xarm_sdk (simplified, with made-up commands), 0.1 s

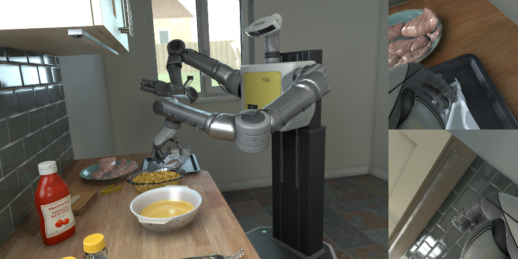R 503 -219 317, 63 77 11, 72 -63 28, 104, tips 9 -10 133, 25 112 135, 7 113 135, -11 113 131. L 520 -121 32, -42 -14 -89, -85 40 34, 69, tips 12 -8 134, 25 -93 135, 7 -92 134, -11 -43 71. Camera 1036 889 370, -52 -83 -20, -84 54 -6
right.set_servo_cartesian([503.3, -218.7, 317.3, 68.0, -72.6, 161.9])
right.set_gripper_position(850)
right.move_thumb(8.8, -9.9, 133.1)
right.move_index(24.9, 112.2, 134.9)
right.move_middle(6.5, 112.7, 135.4)
right.move_ring(-11.4, 113.1, 131.4)
left.set_servo_cartesian([520.1, -121.0, 32.0, 159.3, -17.0, -108.9])
left.set_gripper_position(563)
left.move_thumb(11.6, -8.0, 134.0)
left.move_index(25.1, -93.3, 135.1)
left.move_middle(7.2, -92.5, 134.5)
left.move_ring(-10.8, -43.3, 71.1)

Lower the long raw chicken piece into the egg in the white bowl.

right.set_servo_cartesian([503.3, -218.8, 317.2, 68.2, -72.6, 161.7])
left.set_servo_cartesian([522.7, -122.7, 30.2, 159.1, -17.0, -108.9])
left.set_gripper_position(568)
left.move_thumb(12.0, -8.1, 134.0)
left.move_middle(7.0, -94.5, 135.5)
left.move_ring(-10.8, -43.7, 70.8)
